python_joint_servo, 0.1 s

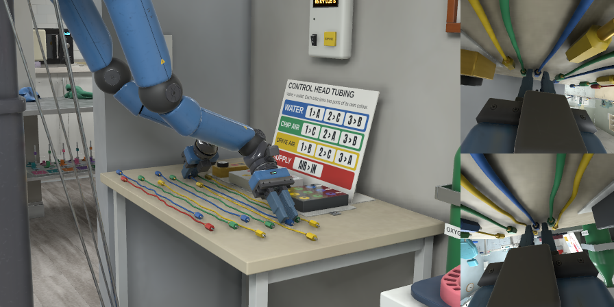R joints -13 14 55 -47 -85 -66, 478 -291 21, 0 -75 -67, 100 0 0, 20. L joints -21 18 49 -44 -89 -59, 477 230 20, 0 74 -67, -100 0 0, 20. Torso joints 777. Base. Camera -380 -1514 466, 49 85 -20, 87 -50 1
right.servo_j([-0.225, 0.249, 0.954, -0.818, -1.487, -1.146])
right.gripper.move(0.020)
left.servo_j([-0.366, 0.313, 0.858, -0.769, -1.557, -1.036])
left.gripper.move(0.020)
torso.move(0.777)
base.move(0.000, 0.000, 0.000)

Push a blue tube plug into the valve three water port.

right.servo_j([-0.225, 0.250, 0.948, -0.819, -1.482, -1.142])
right.gripper.move(0.000)
left.servo_j([-0.366, 0.314, 0.856, -0.769, -1.557, -1.036])
left.gripper.move(0.000)
